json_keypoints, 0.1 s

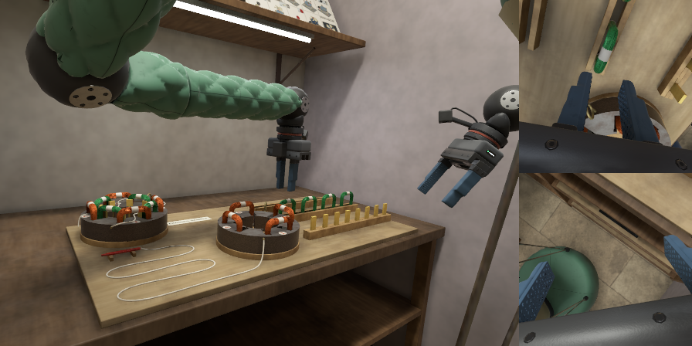R 414 -194 994, 27 47 -84, 86 -51 0, 110. L 704 -7 958, 0 1 -100, -94 -34 0, 28. Base. Camera -12 406 1115, 89 -42 -15, -42 -91 6
{"right": {"points": [380.6, -250.2, 1094.9, 357.6, -160.5, 994.7, 469.5, -226.7, 994.0]}, "left": {"points": [704.1, -8.3, 1077.7, 681.6, -15.6, 957.6, 726.7, 0.7, 957.7]}, "base": [0.0, 0.0, 0.000]}

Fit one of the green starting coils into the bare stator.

{"right": {"points": [380.7, -250.6, 1094.8, 357.6, -160.8, 994.6, 469.5, -227.0, 993.9]}, "left": {"points": [713.8, -24.3, 1069.1, 690.5, -29.5, 949.1, 737.4, -19.2, 949.1]}}
